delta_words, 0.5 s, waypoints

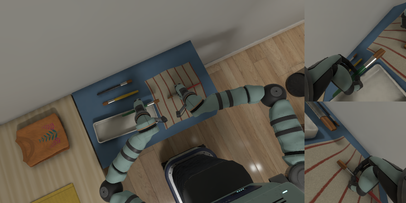R 130 1041 224, -2 100 5, -41 -5 91, 1, tips 15 29 89, 16 46 90, 5 38 52. L -53 989 143, -2 100 5, 44 6 -89, 3, tips 14 -26 90, 15 -47 91, 6 -38 53. Base. Camera 1845, 0 99 17, 100 0 0

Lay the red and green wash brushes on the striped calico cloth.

R right 20 up 39 near 2 open 15t499490501i498512500m500498507 L right 1 close 3t501493497i500506497m500500501 B500500500
